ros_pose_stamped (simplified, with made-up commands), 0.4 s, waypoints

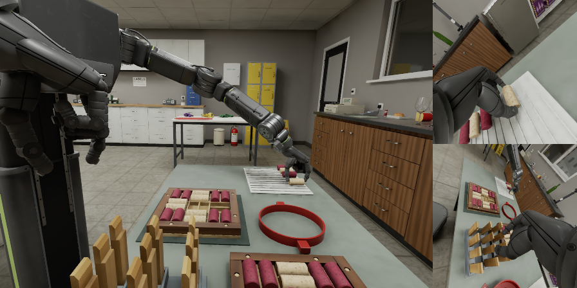R 452 -300 243, 0 0 -100, 34 94 0, 15, tips 12 20 104, 13 60 105, 5 36 62, -9 34 55, -18 32 50. L 672 324 32, 0 0 -100, -94 -33 0, 31, tips 13 -9 105, 12 -69 106, 5 -37 62, -8 -33 55, -18 -33 49. Base. Camera 652 -443 301, -33 92 -21, 94 34 2
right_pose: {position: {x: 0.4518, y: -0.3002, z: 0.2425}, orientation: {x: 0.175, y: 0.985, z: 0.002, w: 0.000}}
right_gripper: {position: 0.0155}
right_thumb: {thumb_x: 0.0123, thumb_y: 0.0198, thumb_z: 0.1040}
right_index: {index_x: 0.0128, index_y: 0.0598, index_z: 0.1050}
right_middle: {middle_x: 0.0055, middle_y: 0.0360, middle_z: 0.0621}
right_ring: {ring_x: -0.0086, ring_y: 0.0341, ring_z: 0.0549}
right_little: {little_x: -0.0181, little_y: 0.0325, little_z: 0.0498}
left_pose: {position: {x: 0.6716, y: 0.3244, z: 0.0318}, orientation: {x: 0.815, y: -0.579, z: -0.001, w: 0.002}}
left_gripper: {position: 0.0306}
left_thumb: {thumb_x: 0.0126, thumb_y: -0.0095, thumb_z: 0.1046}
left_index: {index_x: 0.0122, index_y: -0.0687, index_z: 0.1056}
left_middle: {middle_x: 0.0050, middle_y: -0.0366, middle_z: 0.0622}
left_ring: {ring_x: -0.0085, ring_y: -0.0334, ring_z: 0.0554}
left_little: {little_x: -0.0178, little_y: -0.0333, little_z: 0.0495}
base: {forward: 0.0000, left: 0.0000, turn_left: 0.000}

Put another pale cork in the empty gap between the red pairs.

right_pose: {position: {x: 0.4519, y: -0.3002, z: 0.2425}, orientation: {x: 0.175, y: 0.985, z: 0.002, w: 0.000}}
right_gripper: {position: 0.0154}
right_thumb: {thumb_x: 0.0125, thumb_y: 0.0203, thumb_z: 0.1040}
right_index: {index_x: 0.0128, index_y: 0.0597, index_z: 0.1050}
right_middle: {middle_x: 0.0055, middle_y: 0.0361, middle_z: 0.0622}
right_ring: {ring_x: -0.0086, ring_y: 0.0342, ring_z: 0.0550}
right_little: {little_x: -0.0175, little_y: 0.0325, little_z: 0.0492}
left_pose: {position: {x: 0.6440, y: 0.2805, z: 0.0850}, orientation: {x: 0.815, y: -0.579, z: -0.001, w: 0.002}}
left_gripper: {position: 0.0141}
left_thumb: {thumb_x: 0.0137, thumb_y: -0.0274, thumb_z: 0.1023}
left_index: {index_x: 0.0138, index_y: -0.0514, index_z: 0.1032}
left_middle: {middle_x: 0.0050, middle_y: -0.0367, middle_z: 0.0580}
left_ring: {ring_x: -0.0085, ring_y: -0.0334, ring_z: 0.0524}
left_little: {little_x: -0.0178, little_y: -0.0333, little_z: 0.0475}
base: {forward: -0.0002, left: 0.0000, turn_left: 0.000}
